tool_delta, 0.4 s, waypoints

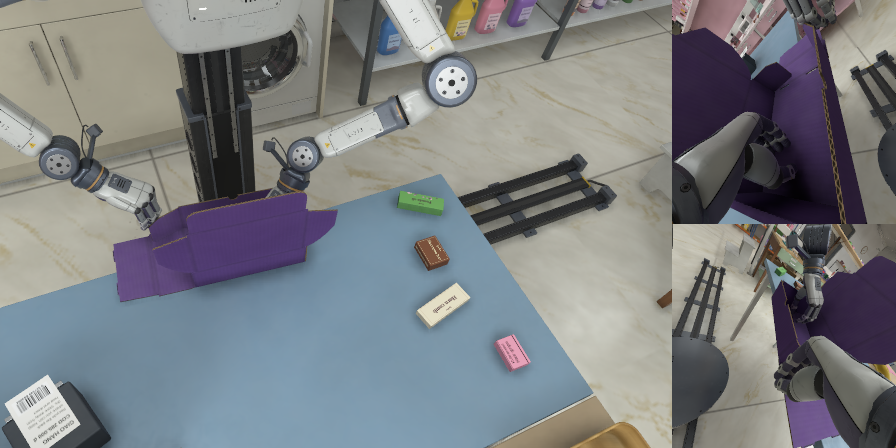R -330 995 703, 15 99 -1, 98 -15 -11, 0, tips 15 42 124, 21 51 126, 4 50 125, -12 50 122, -28 53 109. L -60 1017 668, 7 99 -14, 72 4 69, 26, tips 15 -26 125, 21 -67 126, 4 -67 126, -12 -68 121, -28 -70 109. Base. Camera 1856, 7 81 57, 100 -9 0

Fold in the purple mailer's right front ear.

R452541501495503482500t500504499i500497499m500499500r500500500l500500500 L501502508501500500501t506501500i500500500m500500500l500499500 B500500500
